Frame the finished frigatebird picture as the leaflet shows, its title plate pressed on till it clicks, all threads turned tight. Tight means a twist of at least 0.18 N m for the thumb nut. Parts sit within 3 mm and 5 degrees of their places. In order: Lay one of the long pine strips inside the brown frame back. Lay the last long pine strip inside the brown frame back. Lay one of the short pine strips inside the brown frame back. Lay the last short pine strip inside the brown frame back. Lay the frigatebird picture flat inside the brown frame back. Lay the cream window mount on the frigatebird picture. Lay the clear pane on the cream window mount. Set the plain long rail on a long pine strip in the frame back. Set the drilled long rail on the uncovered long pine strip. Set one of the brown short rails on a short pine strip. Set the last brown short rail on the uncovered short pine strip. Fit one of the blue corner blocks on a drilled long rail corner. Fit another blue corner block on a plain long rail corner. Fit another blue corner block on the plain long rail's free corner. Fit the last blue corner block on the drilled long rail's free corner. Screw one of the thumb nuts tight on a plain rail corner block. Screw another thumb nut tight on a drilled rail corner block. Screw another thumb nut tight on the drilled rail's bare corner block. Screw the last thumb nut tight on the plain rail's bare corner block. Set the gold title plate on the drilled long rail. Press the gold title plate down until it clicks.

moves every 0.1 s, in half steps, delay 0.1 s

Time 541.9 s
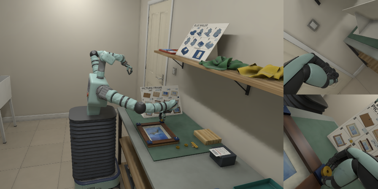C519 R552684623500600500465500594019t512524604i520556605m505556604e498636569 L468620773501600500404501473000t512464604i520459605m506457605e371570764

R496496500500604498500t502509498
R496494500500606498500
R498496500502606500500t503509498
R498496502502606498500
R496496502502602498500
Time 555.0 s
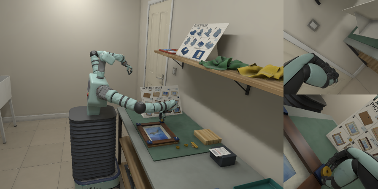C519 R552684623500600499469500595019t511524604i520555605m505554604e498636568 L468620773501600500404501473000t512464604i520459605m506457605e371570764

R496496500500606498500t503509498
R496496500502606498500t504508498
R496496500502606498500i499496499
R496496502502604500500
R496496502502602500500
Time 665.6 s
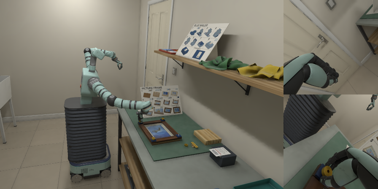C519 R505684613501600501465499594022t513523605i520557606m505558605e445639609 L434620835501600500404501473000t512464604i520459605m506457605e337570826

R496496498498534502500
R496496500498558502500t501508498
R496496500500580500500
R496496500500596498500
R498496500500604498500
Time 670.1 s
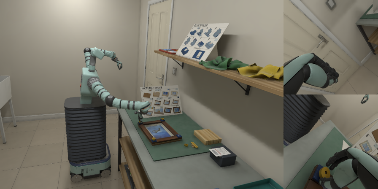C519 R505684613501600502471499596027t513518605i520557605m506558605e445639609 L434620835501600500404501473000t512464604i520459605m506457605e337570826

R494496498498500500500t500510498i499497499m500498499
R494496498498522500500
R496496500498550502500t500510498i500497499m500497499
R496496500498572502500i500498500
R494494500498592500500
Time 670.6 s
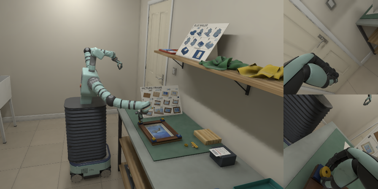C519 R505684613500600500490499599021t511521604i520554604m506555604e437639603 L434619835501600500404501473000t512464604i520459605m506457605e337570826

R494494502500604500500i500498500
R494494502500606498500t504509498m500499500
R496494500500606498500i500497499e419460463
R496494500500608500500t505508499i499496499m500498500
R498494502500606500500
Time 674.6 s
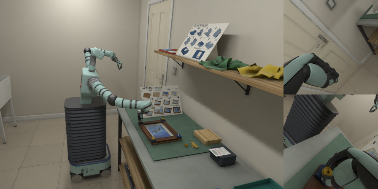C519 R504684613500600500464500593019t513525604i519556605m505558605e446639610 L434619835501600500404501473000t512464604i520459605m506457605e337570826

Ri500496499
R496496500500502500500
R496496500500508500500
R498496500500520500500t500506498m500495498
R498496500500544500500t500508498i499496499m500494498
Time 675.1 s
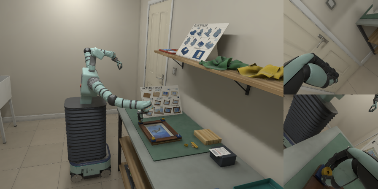C519 R504684613500600500468500595019t513525604i520555605m505557605e444639608 L434620835501600500404501473000t512464604i520459605m506457605e337570826

R496498500500568500500
R496498498500588500500
R498496498500600500500
R498496498500604498500
R498498498500606498500
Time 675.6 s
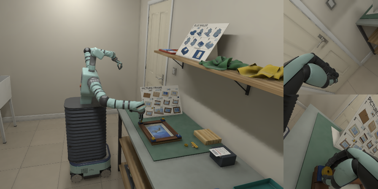C519 R504684613499600499541501591018t512525604i520555605m506557605e423635595 L434620835501600500404501473000t512464604i520459605m506457605e337570826

R498496496500606498500e432444471
R500496496500606498500
R500496500500598498500
R498498504502588498500
R496498506502586500500
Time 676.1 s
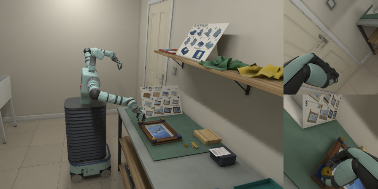C519 R504684612499600499598501519018t512525604i520555605m506557605e415614593 L434619835501600500404501473000t512464604i520459605m506457605e337570826

R498496504502590500500
R498496502500594498500t504507499
R498496500498600498500e583418561
R496494500498602500500e605396596
R496494500498598500500
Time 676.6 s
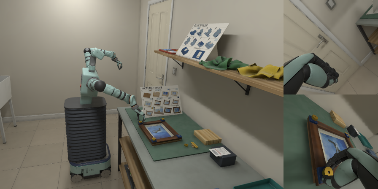C519 R504684613500600501578501437018t512526604i520555605m506558605e431597605 L434619835501600500404501473000t512464604i520459605m506457605e337569826

R496494500498580500500
R496496502498550500500
R494496500500522500500t500503499i500497499m500495498
R494494498500500502500t500500499i500499500m500499500
R496494498500478502500t500499500i500501500m500501500
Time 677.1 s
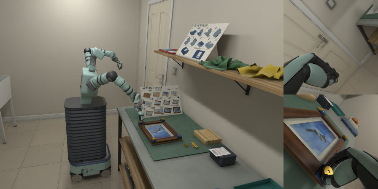C519 R504684613501600500539500408019t513526604i520556605m506559605e441590618 L434620835501600500404501473000t512464604i520459605m506457605e337570826

R496496500500450500500t500498500i499501500m500502500
R496494498500426500500t500498500i500502500m500502500
R496494498500410500500t500498500m500502500
R496498500500400500500i500501500m500501500e397620402
R496500498500398500500
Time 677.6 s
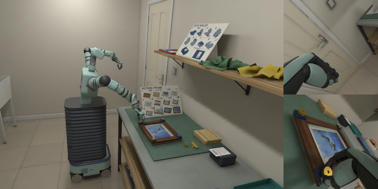C519 R504684613499600501585501448024t513524604i520559605m506562606e421608596 L434620835501600500404501473000t512464604i520459605m506457605e337570826

R498498496500402500500t500498500
R500496498500408498500t499497501m500498500
R500494496500412498500e478566488
R498496496500406498500
R498498502502396500500t500499500
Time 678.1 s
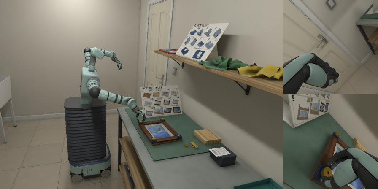C519 R504684612499600499594501533026t513521605i520559605m506560606e413626591 L434620835501600500404501473000t512464604i520459605m506457605e337570826

R498496502502394500500
R498496502500394498500
R498496502500394498500
R498494502498394500500
R498494502496402500500
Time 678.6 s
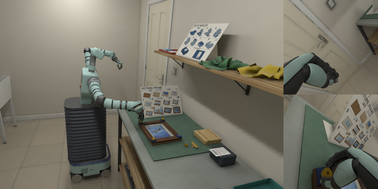C519 R504684613501600501523499597028t513519605i520559605m506560606e433639601 L434619835501600500404501473000t512464604i520459605m506457605e337570826

R496494500496412500500i500497500m500497500
R496496498498438502500t499504499i500499499m500498499
R498496498498466502500t499509498i500497499m500497498
R496496498496492500500t500512497i499497499m499496498
R494496498496512500500t500511498
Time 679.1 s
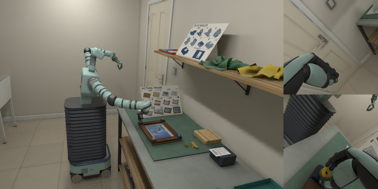C519 R505684613501600502465499594025t514520604i520557605m506557604e445639609 L434620835501600500404501473000t512464604i520459605m506457605e337570826

R494496500498538502500
R494496500498564502500i500498500m500499500
R494496500498586500500i500497499m500499500
R494496500498600500500t503508498m500499500
R494496498500606500500t503509498i500497500m500498500
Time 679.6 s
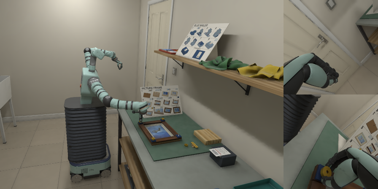C519 R505684613500600500518500598019t511523604i519555604m505554604e429638599 L434619835501600500404501473000t512464604i520459605m506457605e337570826

R496496500500606500500t504509498
R496496500500608500500
R496496500498606498500i499495499e450422481
R496496500498600498500m500497499
R496496504500592498500e504408508
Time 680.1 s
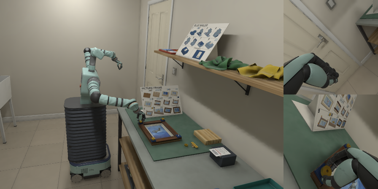C519 R504684612499600499592501539018t512524604i520556605m505554604e414620592 L434619835501600500404501473000t512464604i520459605m506457605e337569826

R496498508502588498500
R498498506502588498500
R498496504500592498500
R498496504498598500500
R500494504498602500500t504507499
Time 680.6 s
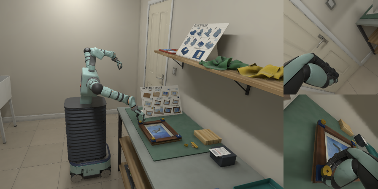C519 R504684612499600501590501456018t512524604i520556605m505554604e425603599 L434619835501600500404501473000t512464604i520459605m506457605e337570826

R500494502498598498500
R500496504498582500500
R498496502498554500500t504509498
R498496502498530500500
Rt504508498m500499500
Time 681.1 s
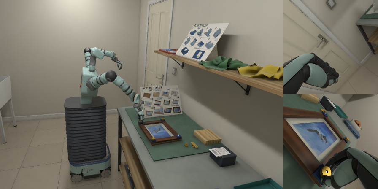C519 R504684613500600500539500408018t513523604i520555605m505553604e442590619 L434620835501600500404501473000t512464604i520459605m506457605e337570826

hold
R498496500500500500500
hold
R500498500500498500500t502505499i500497499
R500498500500492500500t500501500i500499500m500499500
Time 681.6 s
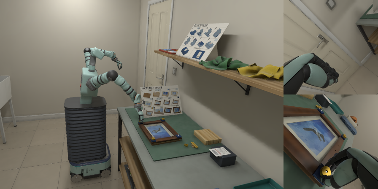C519 R504684613500600500537500407018t514523605i520555605m505553604e442590620 L434620835501600500404501473000t512464604i520459605m506457605e337570826

R498496500500478500500t500499500i500501500m500501500
R498496500500454500500t500499500i500502500m500502500e461520447
R498496500500430500500t500498500i500502500m500503500
R498498500502412498500t500498500i500502500m500503500
R496500502502400500500e394614396
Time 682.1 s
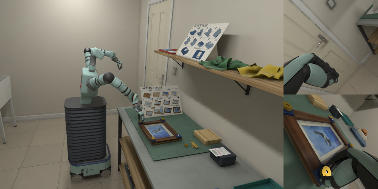C519 R504684613499600500571500430023t514521605i520558605m505556604e428599603 L434620835501600500404501473000t512464604i520459605m506457605e337570826

R496500500500398500500
R496498498500400498500t500499500
R498496500500406498500
R498494498500412498500e480560488
R498494498500408500500
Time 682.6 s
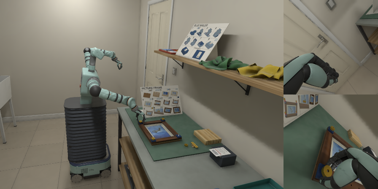C519 R504684613499600500599501514026t514519605i520559605m505558604e413620592 L434619835501600500404501473000t512464604i520459605m506457605e337570826

R498498500500398500500m500501500
R498498502500394498500
R498498504500394498500
R498496504500394500500
R498494502500394500500
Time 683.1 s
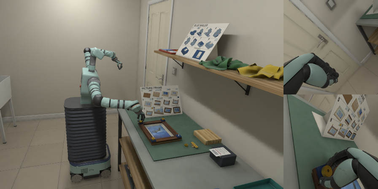C519 R504685612500600500546500589027t514519605i520559605m505558605e426638597 L434619835501600500404501473000t512464604i520459605m506457605e337570826

R496494502498400500500t499500500
R496494500498408500500t499502500i500499500m501500501
R496494498498430500500m501501501
R498494498496460500500t500506499i500497500m500499500
R496494500496488500500t500503500i500497500m500497500
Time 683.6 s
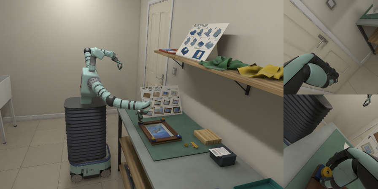C519 R504684613501600502468499595025t513521605i520558605m506559605e445639609 L434620835501600500404501473000t512464604i520459605m506457605e337570826

R496494500498508500500t500503500i500499500m500498500
R496496500498534500500t500507498i500498499m500497499
R496496500500558502500t501506498m500499499
R496496500500580500500
R496496500500596500500t502506499m500499500
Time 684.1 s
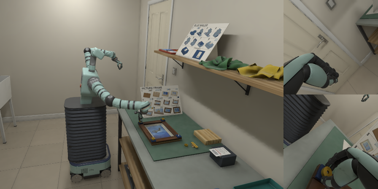C519 R504684613500600500496500600020t511523604i520556605m505557605e435639602 L434619835501600500404501473000t512464604i520459605m506457605e337570826

R496496500500604500500t502507499i500498500m500498500
R496496500500606498500i499497499m500497499
R498496500500606498500t502507498i499496499m500496498e422450467
R498496498500606498500
R498496498500602498500e472408492
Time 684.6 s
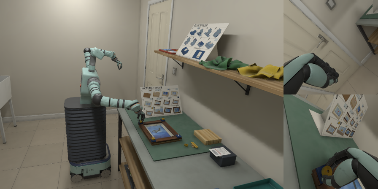C519 R504684612499600499581501559019t513525604i520557605m506557605e415626592 L434620835501600500404501473000t512464604i520459605m506457605e337570826

R498496502500592498500i499495499m500496499
R498496504502588498500
R498496506502588498500m500497500e522468512
R498496504500592498500
R500496500500598500500
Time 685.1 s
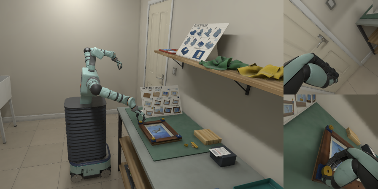C519 R504684613499600500597501476019t512525604i520556605m506557605e419610595 L434620835501600500404501473000t512464604i520459605m506457605e337569826

R498494498500602500500e601390589
R498494498498600500500m499496499
R498496500498588500500t500503500i500499500m499498499
R496494500498562500500
R496494500500532500500m500498499
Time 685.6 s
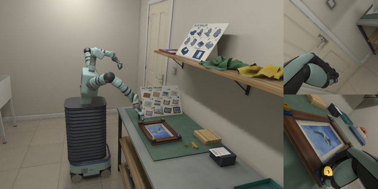C519 R504684613500600500545500411019t512524604i520556605m505557605e441590618 L434620835501600500404501473000t512464604i520459605m506457605e337570826

R496496498500506500500t500501500i500499500m500498500
R496496498500486500500t500499500i499500500m500499500
R496496500500460500500t500498500i500501500m500501500
R496496500500436500500i500502500m500502500e443532427
R496496498500414500500t500497500i500503500m500503500
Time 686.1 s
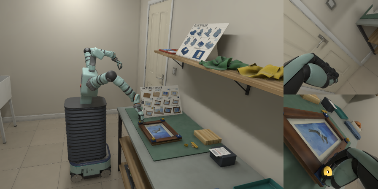C519 R504684613500600500556500417022t512523604i520557605m505558605e435593610 L434620835501600500404501473000t512464604i520459605m506457605e337570826

R498496500502400500500t500496500i500504500m500503500
R498500502502398498500i500503500
R498500500502398498500t500497500
R498496498500404498500t500498500i500501500m500501500
R500492496500410498500t500498500e478554488
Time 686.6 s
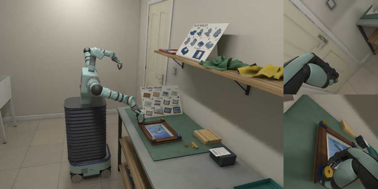C519 R504685613498600500600502494030t512519604i520561605m505561605e415615593 L434619834501600500404501473000t512464604i520459605m506457605e337570826

R500494498500410498500i500501500e488586492 Le500502500
R500498500500400498500
R498498502502394498500
R498498504502394500500
R498496504500394500500
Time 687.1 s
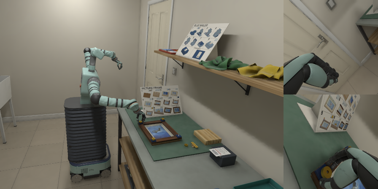C519 R504685612500600500566500575032t512517604i520562605m505562605e421636595 L434619835501600500404501473000t512464604i520459605m506457605e337570826

R498494502498394500500
R498494502498398500500
R496494500498406500500
R496494498498426500500
R496494498498456500500
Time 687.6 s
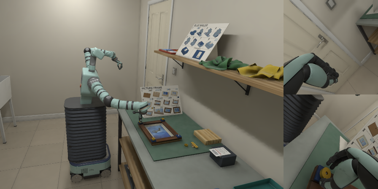C519 R504684613501600501478499598032t512517604i520562605m505562605e443639608 L434620835501600500404501473000t512464604i520459605m506457605e337570826

R496496498496478500500
hold
hold
hold
hold
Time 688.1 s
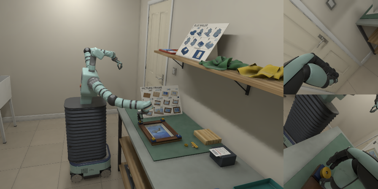C519 R504684613501600500464500593032t512517604i520562605m505562605e446639610 L434620835501600500404501473000t512464604i520459605m506457605e337570826

R498496500
R498498498
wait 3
Rt500505500i500494500m500494500
Ri500490500m500490500
Ri500495500m500495500
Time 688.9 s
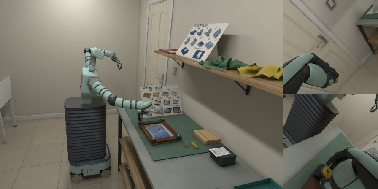C519 R504685612501600500464500593028t512519604i520559605m505559605e446639610 L434620835501600500404501473000t512464604i520459605m506457605e337570826

Rt500504500i500494500m500494500
Rt500499500i500498499m500499499
Rt501508498i499494498m500495498
Rt502517495i498491497m500491496
Rt503524492i498488496m500488495
Rt502522492i498488496
Rt502522492i498487496m499488495
hold
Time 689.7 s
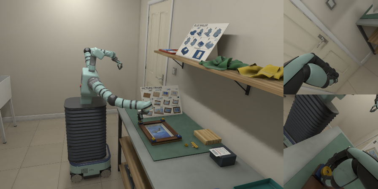C519 R504685612501600500464500593017t513524604i520554605m504553605e446639610 L434620835501600500404501473000t512464604i520459605m506457605e337570826

hold
R498496502500512500500
R498496502500526500500
R498496500500546500500
R498496502502562500500
R498496502502570500500
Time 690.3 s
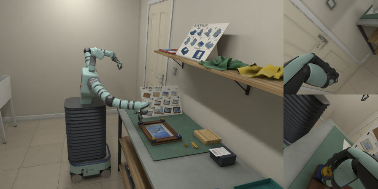C519 R504685612500600500496500600016t509524604i521553605m504552605e438639604 L434619835501600500404501473000t512464604i520459605m506457605e337570826

R498496500500572500500
R498496500500572498500t509522492
R498496500500572498500
R498496500500572498500
R498496500500572500500t513521492
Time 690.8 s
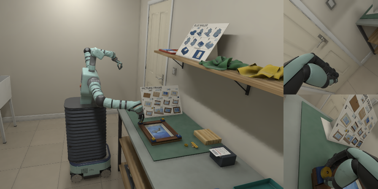C519 R505685612500600500559500581015t506525603i520552605m505553605e421635594 L434620835501600500404501473000t512464604i520459605m506457605e337570826

R496496500500574500500
R496496500500570498500
R496496502502554498500t513522492
R496496502502536500500
R498496502500518500500
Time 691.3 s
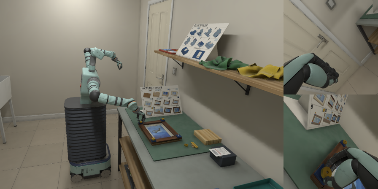C519 R505685612500600501592499539015t507525603i521552605m504552605e414623592 L434619835501600500404501473000t512464604i520459605m506457605e337570826

Rt514522492i497488496
hold
hold
R496496500500514500500
R496496500500530500500
